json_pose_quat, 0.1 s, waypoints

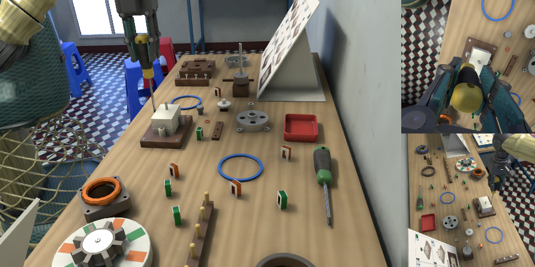R 538 -574 209, 0 -2 -100, 94 -33 0, 31. Camera 563 -1341 423, 10 86 -51, 98 -16 -8
{"arm": {"position": [0.538, -0.574, 0.209], "rotation": [0.007, 0.815, 0.580, -0.006], "gripper": 0.031}}

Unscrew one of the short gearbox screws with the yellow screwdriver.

{"arm": {"position": [0.536, -0.574, 0.208], "rotation": [0.006, 0.471, 0.882, -0.002], "gripper": 0.021}}
